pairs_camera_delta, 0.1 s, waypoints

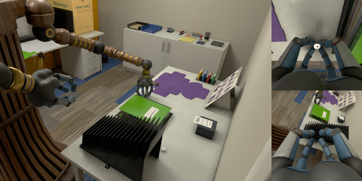R -270 13 760, 37 18 91, 65 65 -39, 28, tips 0 -23 178, 24 1 179, 0 24 179, -23 0 179. L 70 42 1607, -5 85 53, 22 53 -82, 28, tips 0 24 179, 24 0 178, 0 -24 179, -24 0 179. Base. Camera 896, 6 -85 -53

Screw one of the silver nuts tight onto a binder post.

R: position x=+0 y=+0 z=+0 rotation rx=+0.4 ry=+0.0 rz=-0.1 grip=-1 thumb thumb_x=+0 thumb_y=+0 thumb_z=+0 index index_x=+0 index_y=+0 index_z=+0 middle middle_x=+0 middle_y=+0 middle_z=+1 ring ring_x=+0 ring_y=+0 ring_z=+0 | L: position x=-1 y=+1 z=+1 rotation rx=+0.0 ry=-0.1 rz=+0.1 grip=-6 thumb thumb_x=+0 thumb_y=-4 thumb_z=+0 index index_x=-4 index_y=+0 index_z=+0 middle middle_x=+0 middle_y=+4 middle_z=+0 ring ring_x=+4 ring_y=+0 ring_z=+0 | base forward=+0 left=+1 turn_left=+0.0
